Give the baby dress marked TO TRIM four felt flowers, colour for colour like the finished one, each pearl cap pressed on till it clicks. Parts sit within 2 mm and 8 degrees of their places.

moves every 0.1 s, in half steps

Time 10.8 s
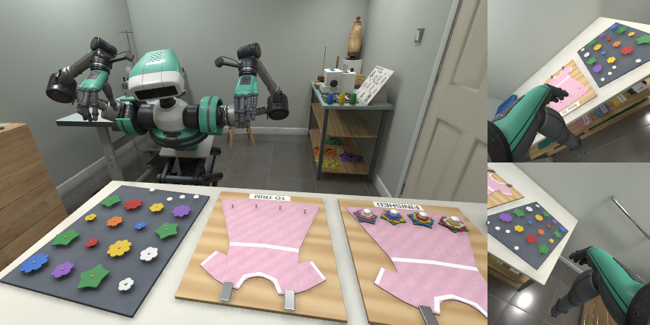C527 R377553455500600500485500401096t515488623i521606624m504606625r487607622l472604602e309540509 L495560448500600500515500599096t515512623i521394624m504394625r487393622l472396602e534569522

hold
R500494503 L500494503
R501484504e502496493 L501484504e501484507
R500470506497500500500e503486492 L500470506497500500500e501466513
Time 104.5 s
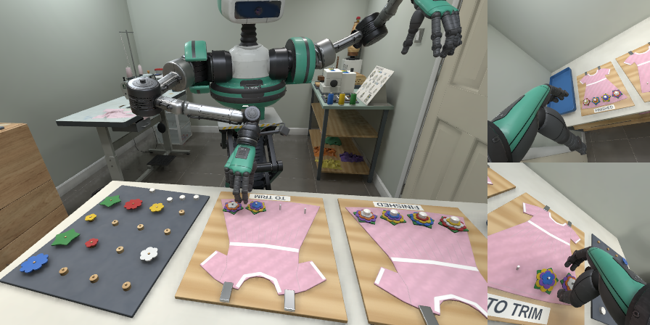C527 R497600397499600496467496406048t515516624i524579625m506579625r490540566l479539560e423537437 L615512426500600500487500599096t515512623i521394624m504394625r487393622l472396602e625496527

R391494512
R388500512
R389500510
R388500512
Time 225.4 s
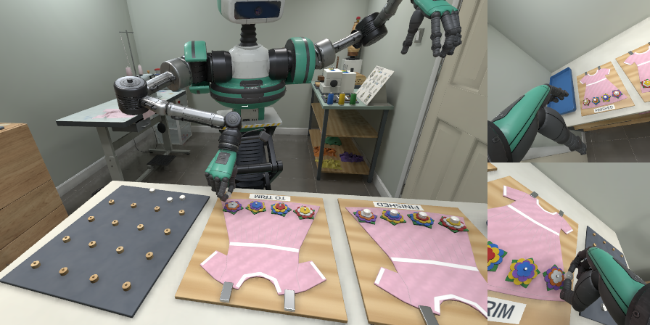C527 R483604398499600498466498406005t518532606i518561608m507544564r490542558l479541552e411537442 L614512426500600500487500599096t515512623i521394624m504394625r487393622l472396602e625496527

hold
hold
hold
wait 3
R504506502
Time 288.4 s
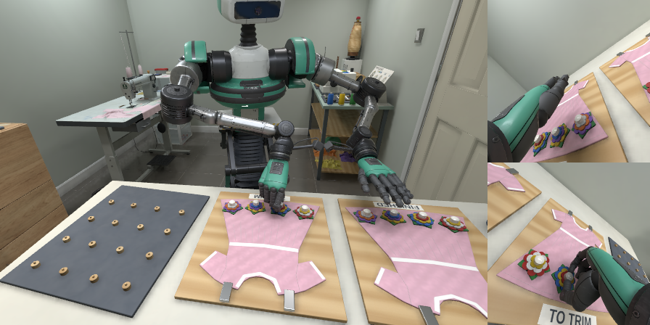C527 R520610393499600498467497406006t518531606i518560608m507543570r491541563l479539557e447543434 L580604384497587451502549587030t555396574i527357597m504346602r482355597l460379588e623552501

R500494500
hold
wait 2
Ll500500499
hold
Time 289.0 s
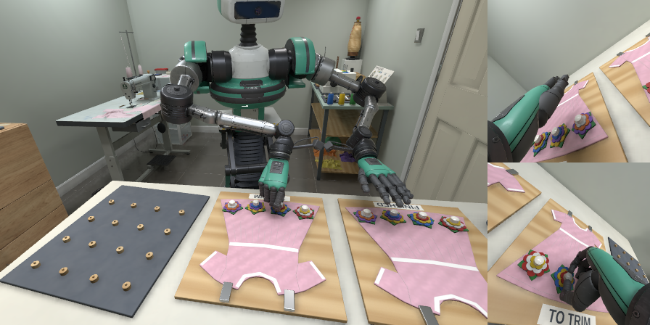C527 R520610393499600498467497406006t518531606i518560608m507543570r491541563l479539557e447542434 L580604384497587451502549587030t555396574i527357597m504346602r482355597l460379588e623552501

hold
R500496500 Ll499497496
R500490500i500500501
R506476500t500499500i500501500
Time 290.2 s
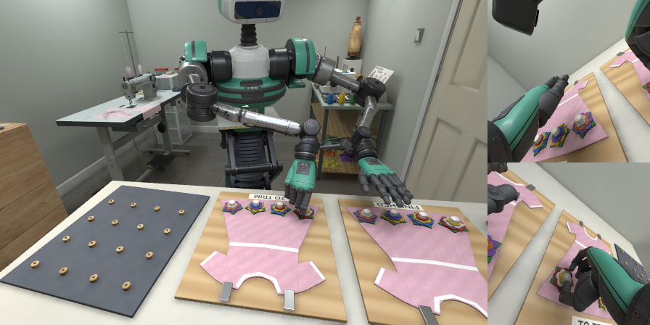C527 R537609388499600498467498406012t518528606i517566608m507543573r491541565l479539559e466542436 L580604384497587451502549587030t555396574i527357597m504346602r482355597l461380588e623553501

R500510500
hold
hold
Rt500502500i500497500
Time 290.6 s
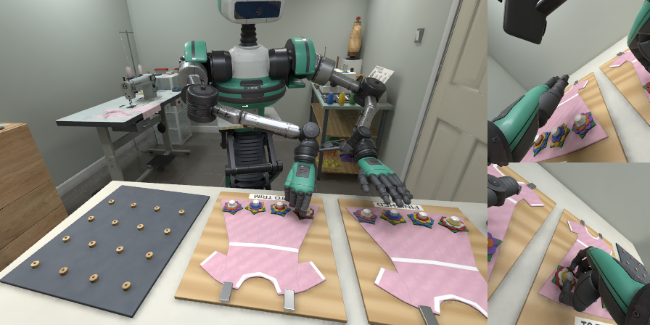C527 R537611388499600498467498406012t518528606i517566608m507543574r491541566l479539559e466543436 L580604384497587451502549587030t555396574i527357597m504346602r482355597l461380588e623552501

Rt500505500i501495500
hold
Ri501495500
Rt500497500i500497500
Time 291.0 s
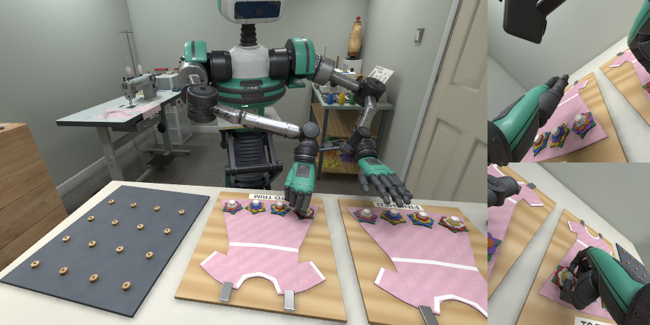C527 R537611388499600498467498406006t518532606i518562608m507543574r491541566l479539559e466543436 L580604384497587451502549587030t555396574i527357597m504346602r482355597l461379588e623552501

Rt500498499i500499499m500500499l500500499
Rm500500498r499500498
Rt500502500i500499499m500500497l500500498
Rr500500498
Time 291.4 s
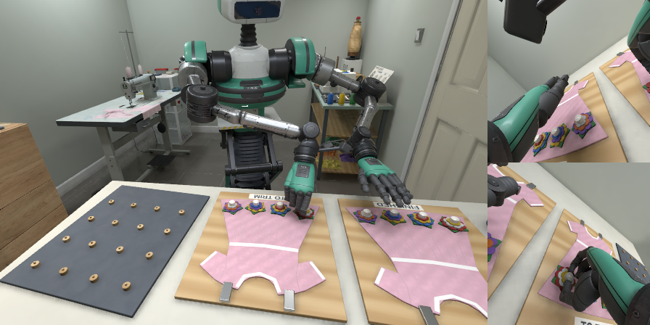C527 R537611388499600498467498406007t517530606i518561607m507543572r490540564l478539558e466543436 L580604384497587451502549587030t555396574i527357597m504346602r482355597l461379588e623552501

hold
Ri500498500r500500499l501501499
Rm500500499
R500498500
R500494500
hold
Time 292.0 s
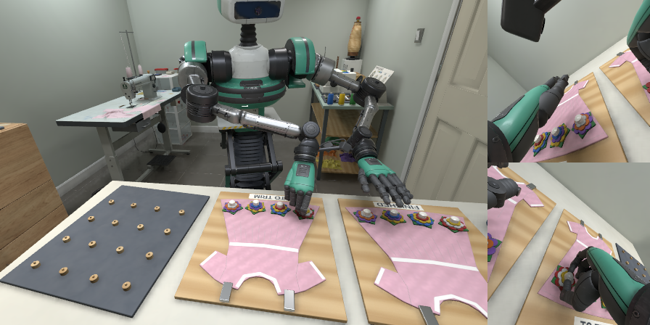C527 R537610388499600498467498406006t518531607i518561608m507543570r490540563l479540557e466543436 L580604384497587451502549587030t555396574i527357597m504346602r482355597l461379588e623552501

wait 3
R500500500
R500504500i500499499
Ri500499500
Rt500499500i500501500
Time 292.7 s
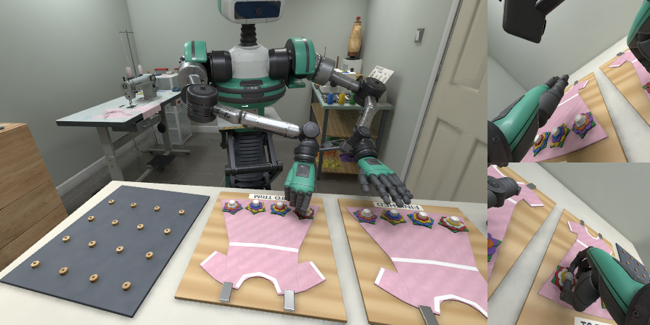C527 R537610388499600498467498406006t518531606i518561608m507543570r490540563l479540557e466543436 L580604384497587451502549587030t555396574i527357597m504346602r482355597l461379588e623552501

Rt500498500
Rt500497501i500502500
Rt500497500i500503500
Ri500504500
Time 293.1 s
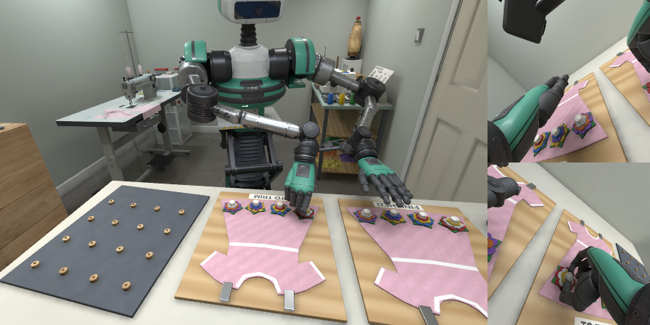C527 R537610388499600498467498406009t517529607i518562608m507543570r490540563l479540557e466543436 L580604384497587451502549587030t555396574i527357597m504346602r482355597l461379588e623552501

Ri499503500m500500502r500500502l500500501
Rm500500503l500500502
Rt500501500m500500503r500500502
Rm500500502r500500502
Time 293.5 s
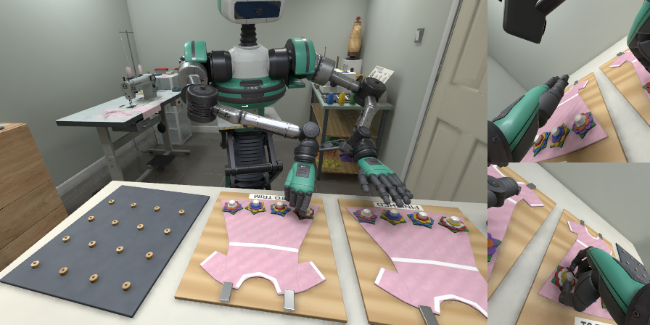C527 R537610388499600498467498406012t518528607i517566608m507543573r490540565l479540559e466543436 L580604384497587451502549587030t555396574i527357597m504346602r482355597l461379587e623552501

Rl500499501
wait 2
R499478501 Ll500500499
R496454501t500497500i500503500m499500501
R476430501t499492501i499508500e465474486
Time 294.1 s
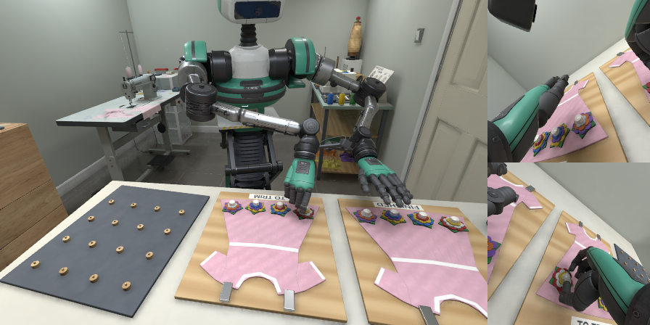C527 R537606388499600498467498406012t518528607i517566608m507543574r490540566l478539559e465541435 L580604384497587451502549587030t555396574i527357597m504346602r482355597l461380589e623552501

R453424503t498490501i499511499 Ll499497496
R419442504t498491501
R395466505t499495499
R381482504i500501500
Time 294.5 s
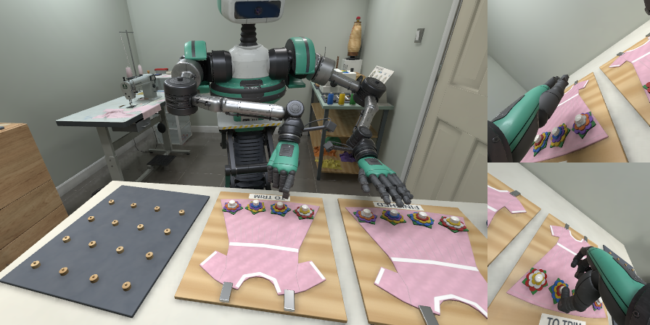C527 R526595389499600497467497406027t516518608i516577607m506543574r490540566l478539559e448536432 L581604384497587451502549587030t555396574i527357597m504346602r482355597l461380588e623552501

R380484506
R381484507
R382484506 L497498500
R382484506 L483496497
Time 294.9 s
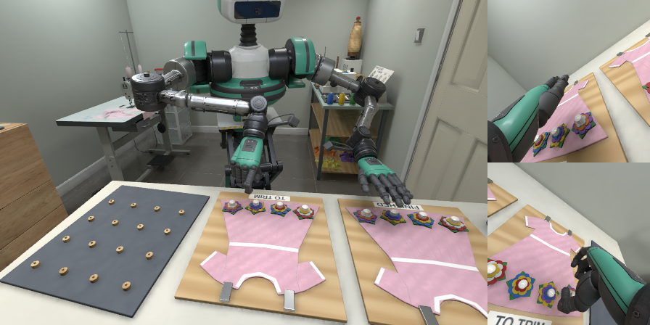C527 R499591391500600497467497406028t516517607i516577607m506543574r490540566l478539559e425533436 L580604384497587451501549587030t555396574i527357597m504346602r482355597l460379588e623552501

R381486507 L463494493
R380484506 L435490489
R381484504 L414486484
R382484506 L402484482
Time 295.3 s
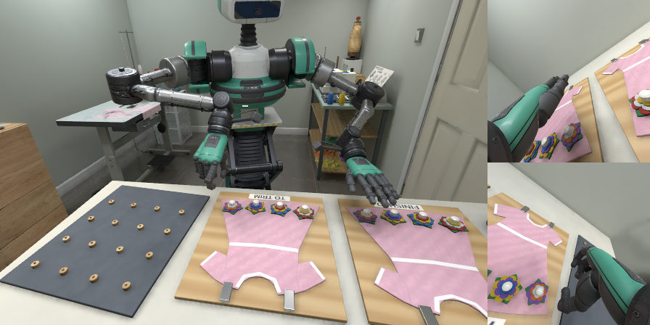C527 R478589392500600498467498406028t516517607i516577607m506543574r490540566l478539559e404530446 L571602382497587451502549587030t555396574i527357597m504346602r482355597l460379588e619557496

R382484506 L399486482e459530448
R382484506 L397498486e454532447
R382482506 L397510489e447538451
R382482506 L398526496e441544460
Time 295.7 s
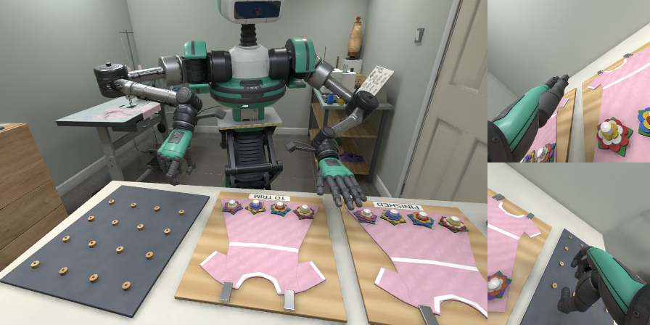C527 R454586394499600498467498406028t516517607i516577607m506543574r490540566l478539559e387527463 L551601379497587451502549587030t555396574i527357597m504346602r482355597l460379588e609564486

R384482504 L402536501e437544468
R385484506 L408542504e437542474
R388484506 L415544506e439538478
R409486505 L430536505
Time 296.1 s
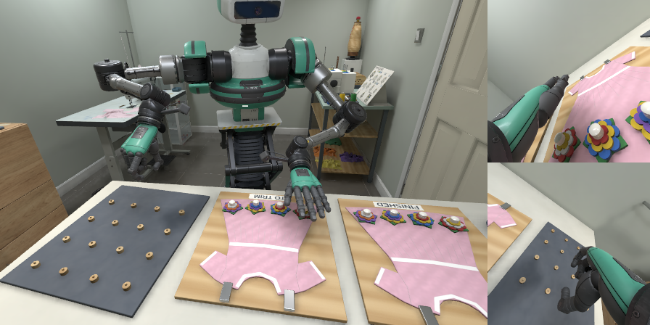C527 R428582395500600498467498406028t516517607i516577607m506543574r490540566l478539559e378525482 L529609380497587451501549587030t555396574i527357597m504346602r482355597l460379588e597572480

R435490503 L452526504
R466496502 L474514502
hold
hold
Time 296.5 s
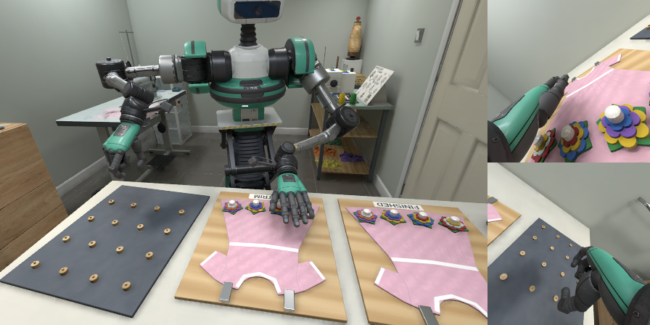C527 R419581396500600498467498406028t516517607i516577607m506543574r490540566l478539559e376525489 L522612380497587451502549587030t555396574i527357597m504346602r482355597l460379588e591575479

hold
hold
hold
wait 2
L486500502
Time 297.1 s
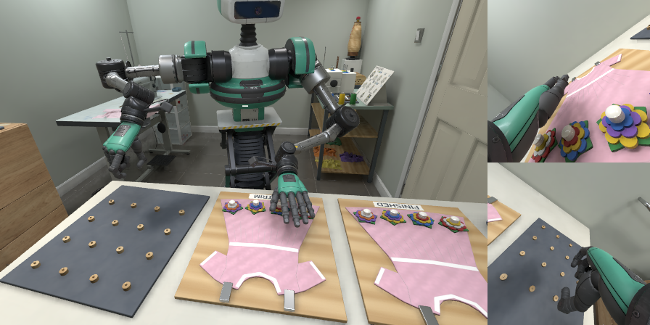C527 R419581396499600498467498406028t516517607i516577607m506543574r490540566l478539559e376525488 L522612380497587451502549587030t555396574i527357597m504346602r482355597l460379587e592575479

L464502506
L436504510
L416504513e443516480
L405504515l501500500e433514478
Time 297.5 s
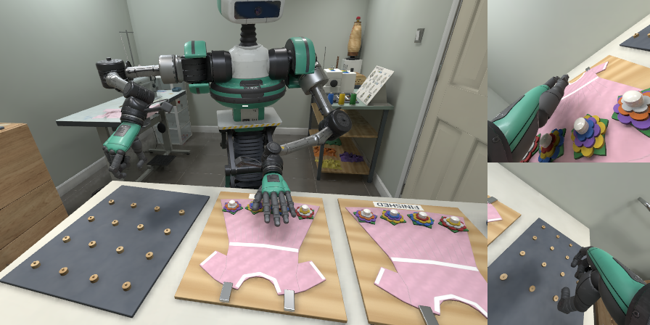C527 R419581396499600498467498406028t516517607i516577607m506543574r490540566l478539559e376525488 L509613382497587451501549587030t555396574i527357597m504346602r482355597l460379587e584578477

L409508514l500500499e433512481
L434520512
L463536507l500500499
L486542502l499497496
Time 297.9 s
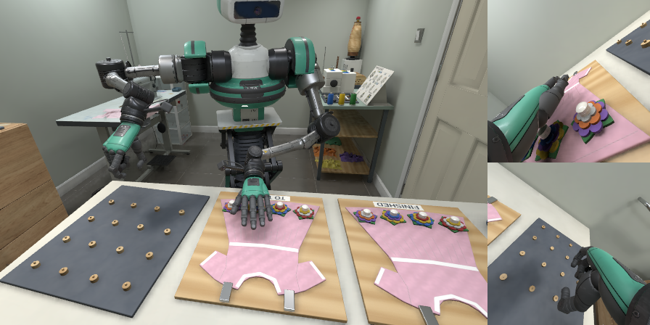C527 R419581396499600498467498406028t516517607i516577607m506543574r490540566l478539559e376525488 L497618384498587451501549587030t555396574i527357597m504346602r482355597l461381590e573580475

L496538501
L500526500
L501514501
L500508500
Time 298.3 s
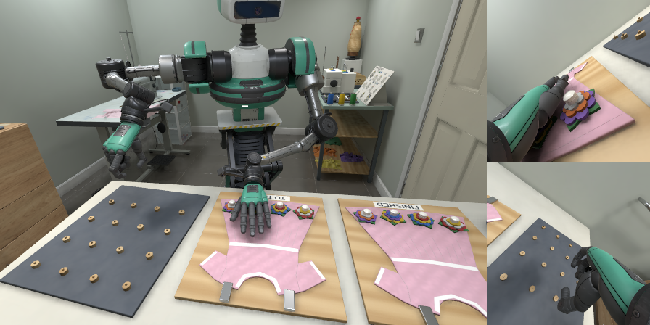C527 R419581396499600498467498406028t516517607i516577607m506543574r490540566l478539559e376525488 L497623384497587451502549587030t555396574i527357597m504346602r482355597l461380589e571582476

L501508501
L500512500
L500512500
L500516500
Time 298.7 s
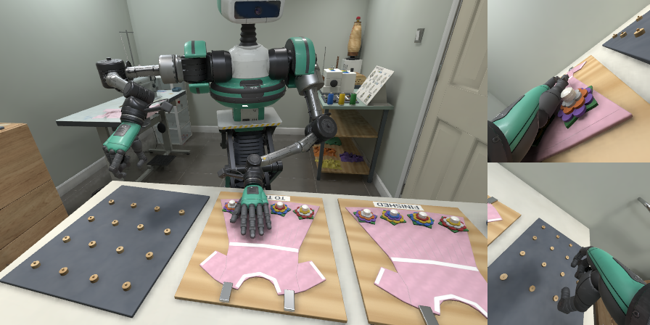C527 R419581396499600498467498406028t516517607i516577607m506543574r490540566l478539559e376525488 L497624384497587451502549587030t555396574i527357597m504346602r482355597l461380589e571582476

L501520501
L501526501
L501532501
L499536501
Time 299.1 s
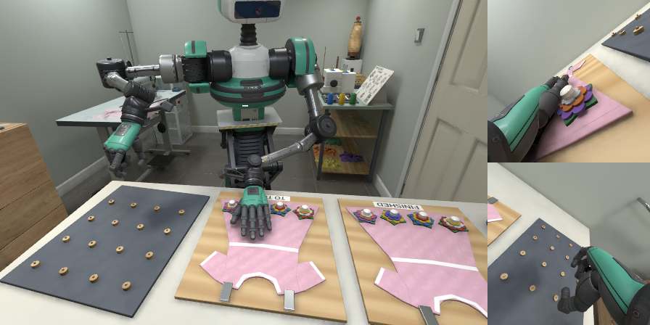C527 R419580396499600498467498406028t516517607i516577607m506543574r490540566l478539559e376525488 L497625384497588452502548588030t555396574i527357597m504346602r482355597l461380588e570582476

L499540501
L500540500
R499502493500500500500
R499502493
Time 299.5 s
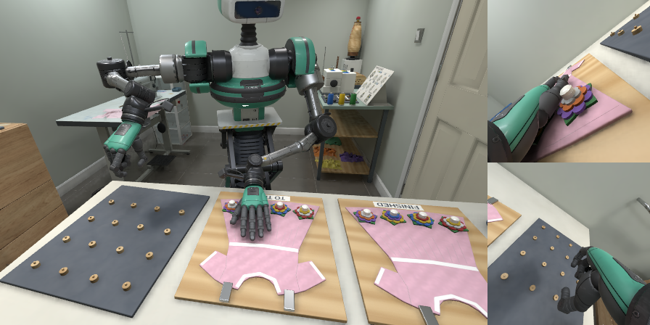C527 R419580396499600498467498406028t516517607i516577607m506543574r490540566l478539559e376525488 L497625385497588454503547588030t555396574i527357597m504346602r482355597l461379588e570582476

hold
hold
L500520500e497504503
L500498500e503500500
